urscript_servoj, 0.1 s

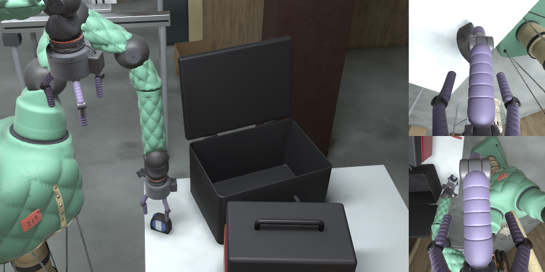R joints -39 12 11 76 -15 93 40, 419 5 1527, 0 0 -100, 0 -100 0, 102. L joints 50 14 86 64 -85 13 51, 253 366 829, -2 0 -100, 31 -95 0, 78. Torso joints 455. Camera 1192 -529 2167, -50 61 -62, 77 63 0
servoj([-0.6815, 0.2145, 0.1992, 1.3241, -0.2704, 1.6279, 0.6971]) # right
rq_move(0) # right
servoj([0.8808, 0.2441, 1.5044, 1.1132, -1.4890, 0.2335, 0.8903]) # left
rq_move(60) # left
set_torso([0.455])

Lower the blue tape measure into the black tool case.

servoj([0.8849, 0.2663, 1.5091, 1.0873, -1.4947, 0.2324, 0.8921]) # left
